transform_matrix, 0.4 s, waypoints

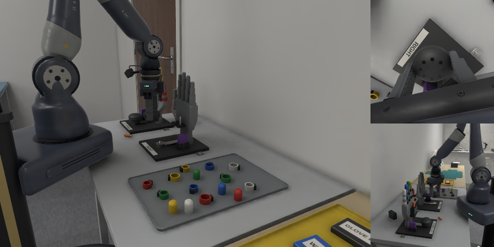R 298 -151 117, 0 0 -100, 93 36 0, 57. Base. Camera -424 -663 362, 84 45 -30, 47 -88 0
matrix: -0.362 0.932 0.001 0.298 0.932 0.362 0.002 -0.151 0.002 0.002 -1.000 0.117; gripper: 0.057
base: 0.000 0.000 0.000

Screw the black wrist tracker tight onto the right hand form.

matrix: -0.469 0.883 -0.002 0.282 0.883 0.469 -0.001 -0.187 0.000 -0.003 -1.000 0.067; gripper: 0.052
